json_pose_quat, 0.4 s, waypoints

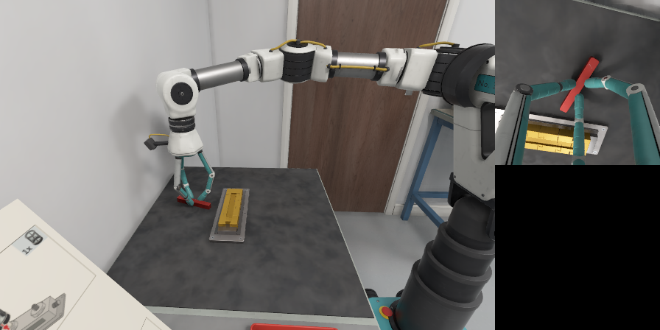R 721 -84 18, 0 0 -100, -38 -93 0, 17, tips 0 -9 201, 14 11 200, -14 11 200. Base. Camera 565 473 408, 1 -89 -46, -100 0 -2
{"arm": {"position": [0.721, -0.084, 0.018], "rotation": [0.002, 0.981, -0.193, 0.001], "gripper": 0.017, "thumb": [0.000, -0.009, 0.201], "index": [0.014, 0.011, 0.200], "middle": [-0.014, 0.011, 0.200]}, "base": [0.000, 0.000, 0.000]}

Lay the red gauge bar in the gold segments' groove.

{"arm": {"position": [0.716, -0.082, 0.050], "rotation": [0.003, 0.975, -0.221, -0.002], "gripper": 0.020, "thumb": [0.000, 0.018, 0.190], "index": [0.013, -0.010, 0.196], "middle": [-0.013, -0.010, 0.196]}}
